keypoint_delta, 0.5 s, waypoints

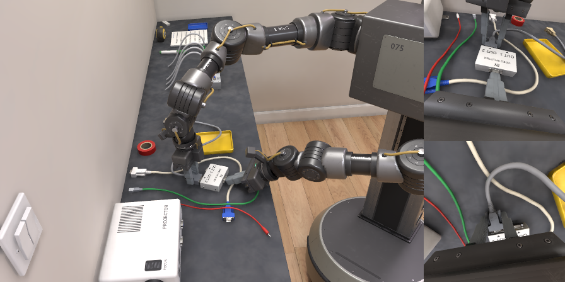R -112 804 868, 6 100 -2, 36 -1 93, 30. L 4 809 848, -79 54 30, 36 1 93, 0. Camera 824, -4 61 79, 100 7 0

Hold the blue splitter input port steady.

R496467504493501482506500516 L532447488514500537486500463
